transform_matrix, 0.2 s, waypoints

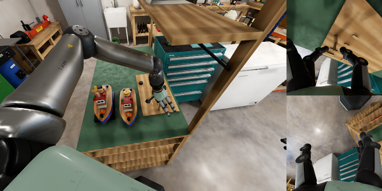R 379 -397 1179, 0 1 -100, 0 100 1, 126, tips 0 -75 145, 23 74 147, 0 74 147, -23 74 147. L 594 93 938, 15 -16 -98, 55 84 -5, 29, tips 0 24 145, 23 -103 129, 0 -23 147, -23 -103 129. Base. Head 22 47. Camera 129 28 1512, 63 25 -74, 37 -93 0
right matrix: -1.000 -0.001 0.000 0.379 -0.001 1.000 0.007 -0.397 0.000 0.007 -1.000 1.179; gripper: 0.126; thumb: 0.000 -0.075 0.145; index: 0.023 0.074 0.147; middle: 0.000 0.074 0.147; ring: -0.023 0.074 0.147
left matrix: -0.823 0.547 0.152 0.594 0.526 0.835 -0.161 0.093 -0.215 -0.052 -0.975 0.938; gripper: 0.029; thumb: 0.000 0.024 0.145; index: 0.023 -0.103 0.129; middle: 0.000 -0.023 0.147; ring: -0.023 -0.103 0.129
base: 0.000 0.000 0.000
head: 0.377 0.827

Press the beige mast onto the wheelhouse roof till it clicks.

right matrix: -1.000 -0.001 0.000 0.379 -0.001 1.000 0.006 -0.396 0.000 0.006 -1.000 1.179
left matrix: -0.823 0.547 0.151 0.593 0.526 0.835 -0.160 0.092 -0.214 -0.052 -0.975 0.918; gripper: 0.030; thumb: 0.000 0.025 0.145; index: 0.023 -0.102 0.130; ring: -0.023 -0.102 0.129
